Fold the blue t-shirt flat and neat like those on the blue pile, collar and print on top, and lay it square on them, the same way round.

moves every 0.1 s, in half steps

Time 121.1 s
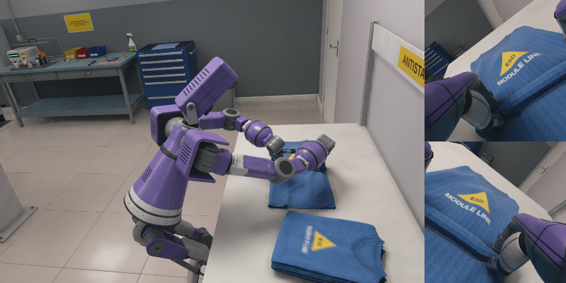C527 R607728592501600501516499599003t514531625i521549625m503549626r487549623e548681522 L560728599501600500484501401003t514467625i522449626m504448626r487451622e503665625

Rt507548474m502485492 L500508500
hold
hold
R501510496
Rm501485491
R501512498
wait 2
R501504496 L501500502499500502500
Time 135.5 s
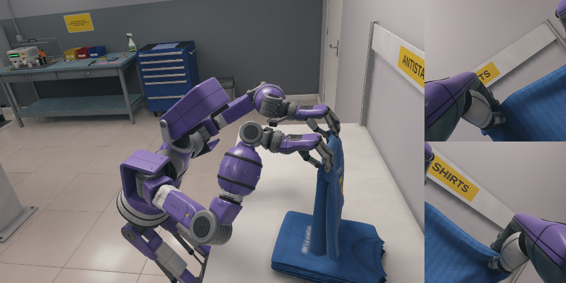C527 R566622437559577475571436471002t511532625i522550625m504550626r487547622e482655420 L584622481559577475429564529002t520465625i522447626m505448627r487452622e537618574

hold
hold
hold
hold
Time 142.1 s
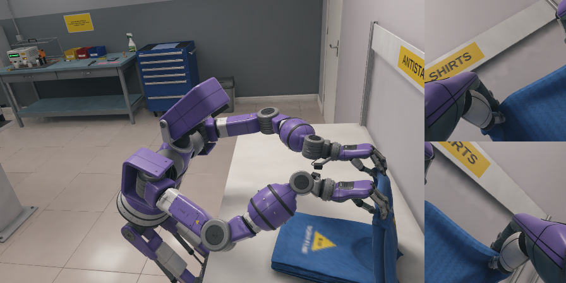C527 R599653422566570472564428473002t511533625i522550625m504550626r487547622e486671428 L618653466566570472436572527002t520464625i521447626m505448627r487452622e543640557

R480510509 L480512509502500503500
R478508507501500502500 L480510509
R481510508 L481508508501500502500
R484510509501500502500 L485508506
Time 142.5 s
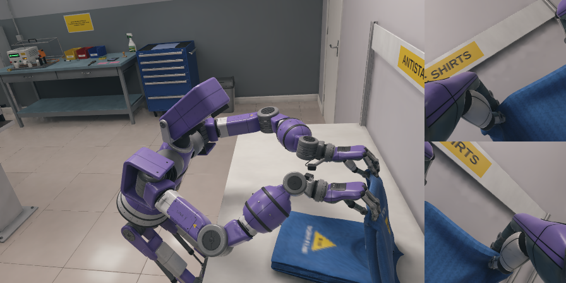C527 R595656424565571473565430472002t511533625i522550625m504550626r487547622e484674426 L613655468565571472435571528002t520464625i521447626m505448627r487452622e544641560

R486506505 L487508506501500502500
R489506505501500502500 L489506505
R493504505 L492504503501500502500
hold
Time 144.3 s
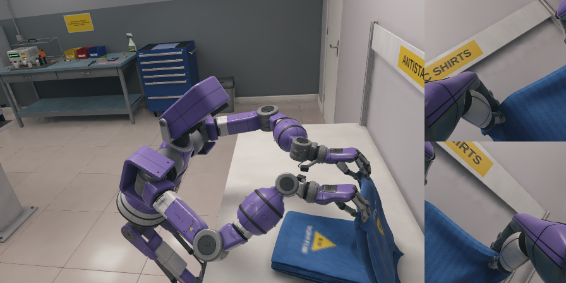C527 R589659426563573473567431472002t511533625i522550625m504550626r487547622e480677425 L608659470563572473433569528002t520464625i521447626m505448627r487452622e544641564

R477518509 L478520510501500502500
R476518511501500502500 L475516510
R472520512e484514487 L472518512501500502500
R470522513499500503500 L470522513502500503500
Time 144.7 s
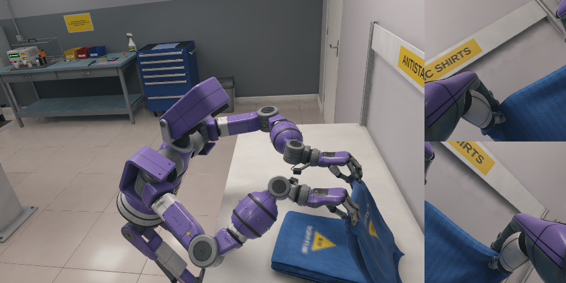C527 R583664429562574473568432472002t511533625i522550625m504550626r487547622e476681422 L602664473562574473432568529002t520464625i521447626m505448627r487452622e544643567

R470522513501500504500 L470522513e500502517
R469520511502500503500 L470520513501500502500
R467526513502500503500 L469526514502500503500
R466528514502502503500 L467530515501500504500
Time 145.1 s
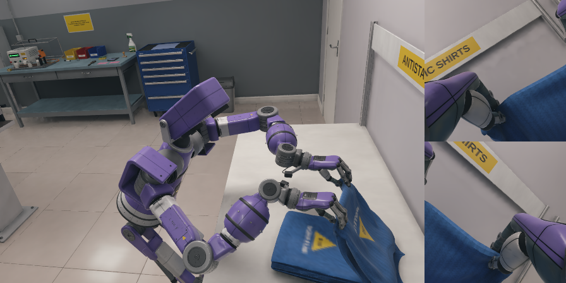C527 R576669432561575474569434471002t511532625i522550625m504550626r487547622e471685421 L595669476561575474431566529002t520464625i521447626m505448627r487452622e544645571

R465528516502502503500 L465530516501500504500
R465530516501500504500 L464528515502500503500
R464530515501500504500 L464530515503500505500e499504513
R464532515502500503500 L464532515e499504513
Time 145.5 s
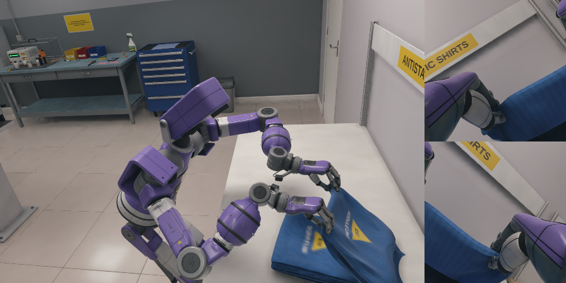C527 R568676435559577475571436470002t511532625i522550625m504550626r487547622e466689420 L587676479559577475429564530002t520464625i521447626m505448626r487452622e544647574

R465532516503500505500 L462532516502500503500e499510513
R464534515502500506500 L462534516502500506500e499514513
R464534515502500506500 L464532515502500506500e499512506
R464534515 L466534514503500505500
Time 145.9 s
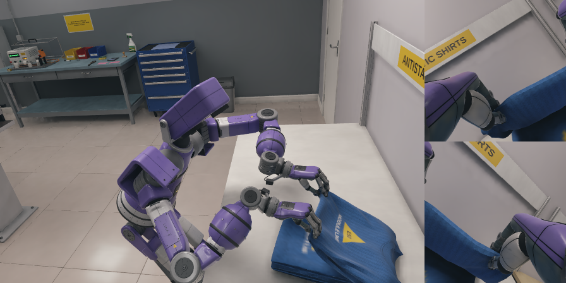C527 R560683439556579476573439469002t511532625i522550625m504550626r487547622e460693419 L579683483556579476427561531002t520464625i521447626m505449626r487452622e544650577

R467532515502500503500 L469532514503500505500
R467534515502500506500e475508495 L467534515503500505500
R469532514503500508500 L467534515503500505500
R470532513502500506500 L467532513502500506500
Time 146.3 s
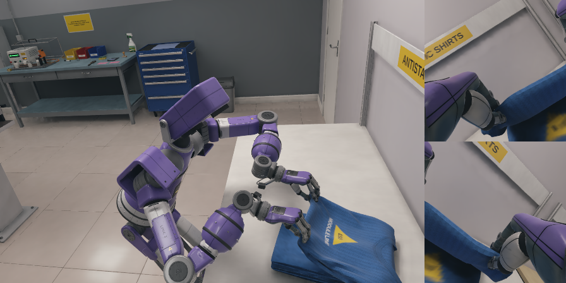C527 R553691442553582477575443468002t511532625i522549625m504550626r487547622e454696418 L571691486553582477425558532002t520465625i521447626m505449626r487452622e544653578

R470532513502500506500 L472532512502500506500
R472530512503500505500 L473530511
R475528510502500503500 L473528511502500503500e500508500
R475528510501500504500 L475528510503500505500
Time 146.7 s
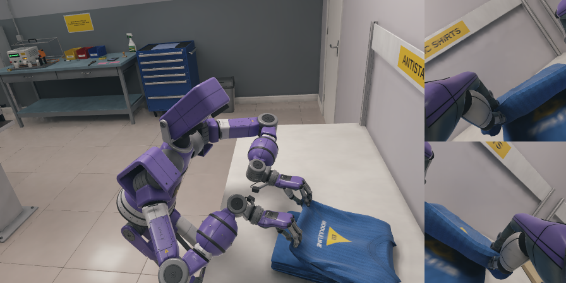C527 R547697444550584478577445468002t511532625i522549625m504550626r487547622e449699418 L565697488550584478423555533002t520465625i521447626m505449626r487452622e543657579

R478526510501500504500 L478524510
R480524509502500503500 L480524509502500503500
R481522508502500503500 L481522508501500504500
R483518507 L483520507
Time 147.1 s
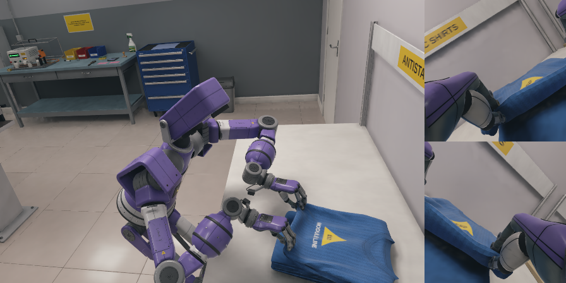C527 R542702446548585479578447467002t512532625i522549625m504550626r487547622e445701419 L561702490548585479422553533002t520465625i521447626m505449626r487452622e543660579

R486518507502502503500 L486518507501500502500
R489516505 L489516505
R491514504499500503500 L491512504501500502500
L494506502
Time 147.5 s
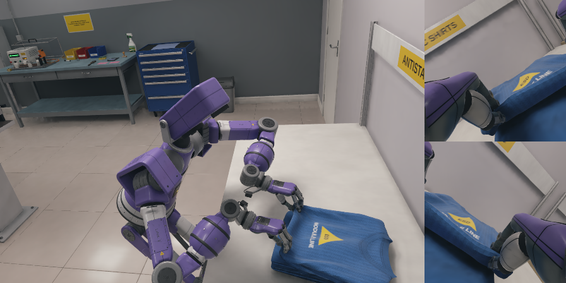C527 R540706447547586479579449467002t512532625i522549625m504550626r487547622e442702419 L558706491547586480421552534002t520465625i521447626m505449626r487452622e543662579

hold
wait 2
R498500501
R497500502502500499500 L498502501e501494497
R495504503 L494504502501498502500
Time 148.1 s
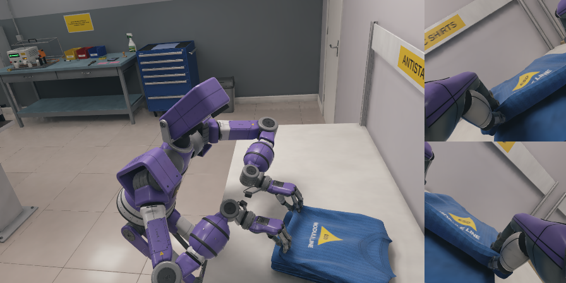C527 R539706448547586480579449466002t512532625i522549625m504550626r487547622e442702419 L558706491547586480421551534002t520465625i521447626m505449626r487452622e543662579

R492506503 L492506503
R489508505501500502500e494498495 L491506504501500502500
R489508505 L489508505502500503500
R489508505502500503500 L487508506501500504500
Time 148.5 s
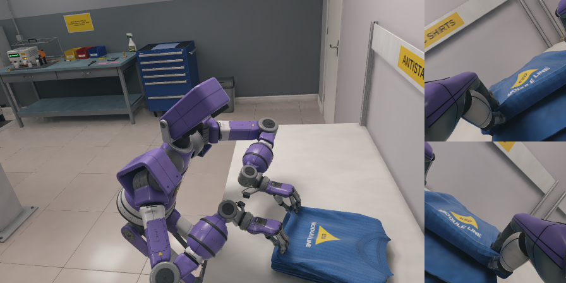C527 R537708449546586481580450466002t512532625i522549625m504550626r487547622e441702419 L556708492546587481420549534002t520465625i521447626m505449626r487452622e543662578

R487510506 L486508505501500504500
R487508506502500503500 L487510506502500503500
R486508505502500506500 L487510506502500503500
R488508503 L489508505501500504500
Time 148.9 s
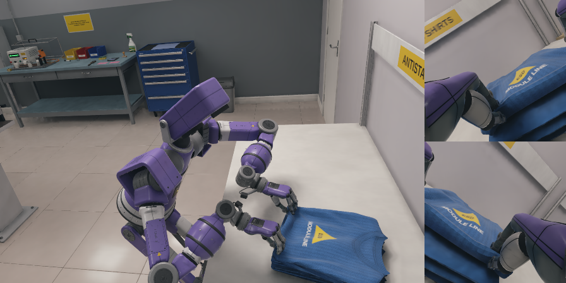C527 R534709450544588482581453466002t512532625i522549625m504550626r487547622e439702419 L553710494543588482419547534002t520465625i521447626m505449626r487452622e542664579

R491506504502500503500 L491506504501500504500
R493506505502500503500 L492504503502500503500
R495504503
L498502501
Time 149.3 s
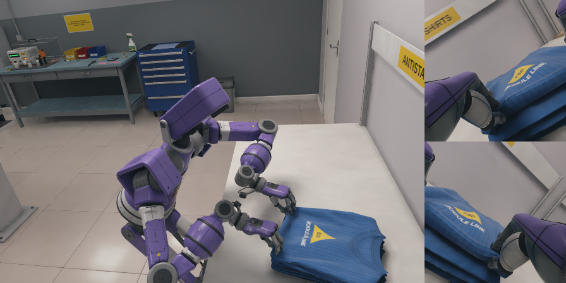C527 R533710451543589483582454465002t512532625i522549625m504549626r487547622e438703419 L552710494542589482418545535002t520465625i521447626m505449626r487452622e542664579

hold
R500502500
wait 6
R497498499501502502500t509548474i496473485 L498498501
R496496501t507536483i498485492m500495495r500503500 L496494501t500467484i498518492m499505496r499493502
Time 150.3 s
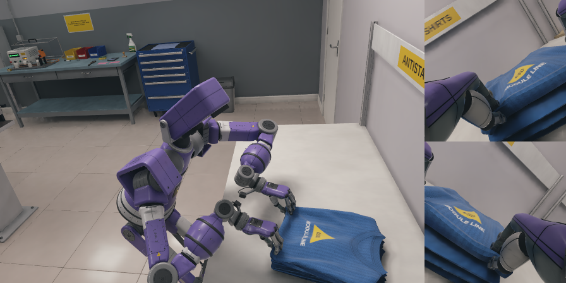C527 R533710451542589483582455465002t512532625i521549625m504549626r487547622e439703419 L551710494542589482418545535002t520465625i521447626m505449626r487452622e542664579

R497496502499500503500t504506497i500511501m499518501r499521502 L494494502t496497497i500492500m498484500r499481502
R494496502t504480500i500531501m500536501r499534501 L494494502t495523500i500472500m499471501r500468500
R494496502500500500500t504472500i501529500m501528500r500532499 L495494503t496531500i499473499m500469499r501471499e501492497
R494496502t501472500i500526498m501517498r502517498 L495494503t498528500i499475498m501480499r502483498
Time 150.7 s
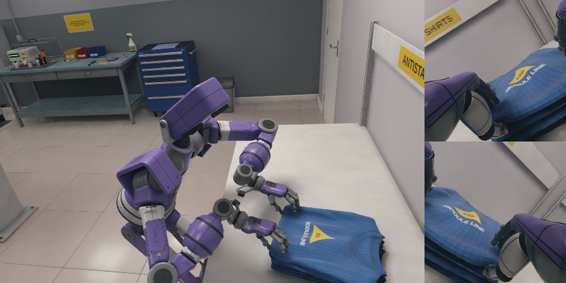C527 R531709451541589482582455465052t515513625i521579626m504582626r486582623e439703419 L550709495542589482418545535053t515487625i521420626m504418626r487419623e542663579

R495494503t500489499i500511498m500506498r502507498 L494496502t499511499i500490498m500493498r501492499
R495494503i500504500 L494496502t500502500
R494496502t500501500i500499500m500501500 L492496503t500499500
R492496503i500499500 L492496503
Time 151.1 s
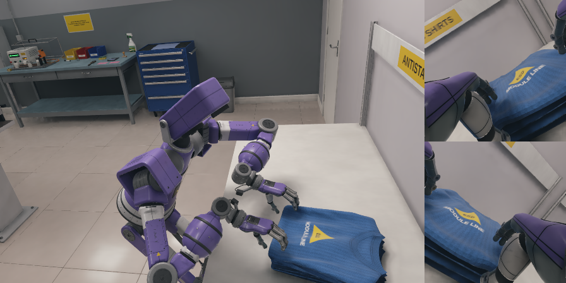C527 R530708452541589482582455465063t515507624i521586625m504586625r488586621e438702419 L548708495542589482418545535063t515493624i521414625m504415625r488414622e542663579

R492494503501500502500 L495494503501500502500
R495490503502500503500 L495490503502500503500
R497482502501500504500 L497484502501500504500
R497476499502500506500 L497476502502500506500
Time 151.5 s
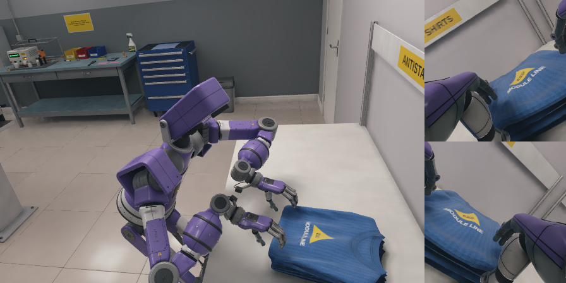C527 R529705452539591483583458465063t515508624i521586625m504585625r488586621e440702419 L547705496539590483417543535063t515492624i521414625m504415625r488414622e543662579

R498464497503500508500 L499462503503500508500e503468505
R498450494505500511500e541474489 L505450504505500511500
R498438482506500515500 L512440514507500514500
R496434469507500517500 L520434525508500516500
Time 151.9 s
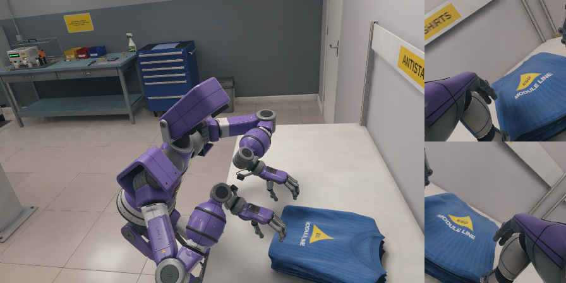C527 R528694449530594487587467463063t515508624i521586625m504585625r488586621e448697417 L549694498531594487413533537063t515492624i521414625m504415625r488414622e543653582

R491436458507500517500 L525436536507500517500
R488438447507500517500 L529438546507500517500
R485448440507500517500e489436459 L532446553507500517500
R483458436507500517500e469424451 L533456555506500515500
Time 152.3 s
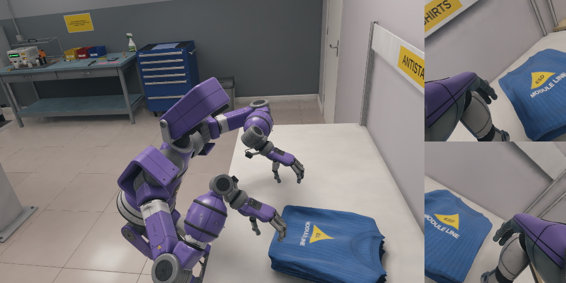C527 R525682438518598492590481462063t515508624i521586625m504585625r488586621e450685410 L555681509518598492410520538063t515492624i521414625m504415625r488414622e538645595

R484466441507500514500e464434462 L532466551506500513500
R485474450505502511500e471458476 L527474542506500513500
R491486472502500506500e485480489 L515486526
R497496492501500502500
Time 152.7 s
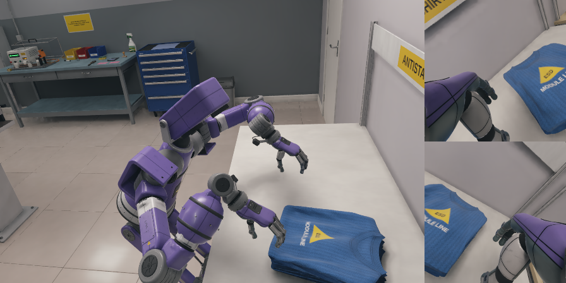C527 R522677429511599495591488461063t515508624i521586625m504585625r488586621e444675404 L559677517511599495409512539063t515492624i521414625m504415625r488414622e534643604

L501500502500500500500
hold
hold
hold
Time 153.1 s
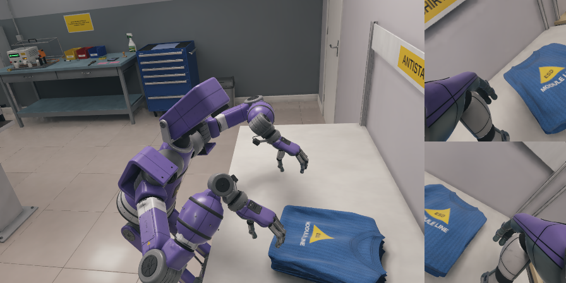C527 R522677429511599495591488461063t515508624i521586625m504585625r488586621e444675404 L559677517511599495409512539063t515492624i521414625m504415625r488414622e534643604

hold
hold
hold
hold
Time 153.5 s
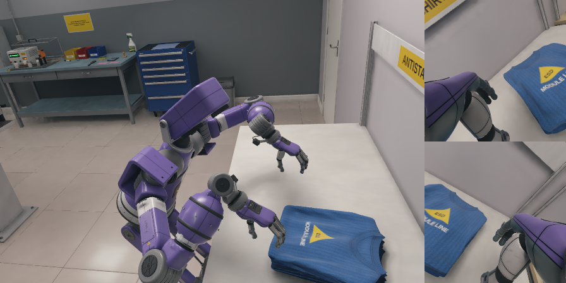C527 R522677429511599495591488461063t515508624i521586625m504585625r488586621e444675404 L559677517511599495409512539063t515492624i521414625m504415625r488414622e534643604

done
